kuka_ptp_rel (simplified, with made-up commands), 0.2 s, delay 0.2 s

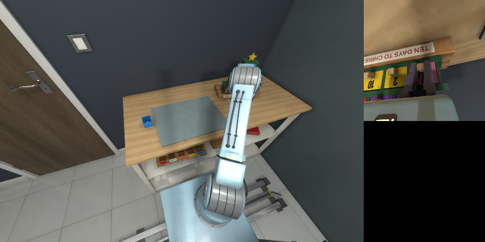R joints 34 51 -10 71 21 40 -54, 645 -426 72, 46 -15 -87, 29 96 -1, 14. Torso joints 440. Base. Camera 14 160 625, 63 -21 -75, -32 -95 0

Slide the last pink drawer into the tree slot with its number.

PTP_REL {A1 0.05, A2 -0.19, A3 0.12, A4 0.42, A5 0.11, A6 -0.29, A7 -0.06}
GRIP(0.0)
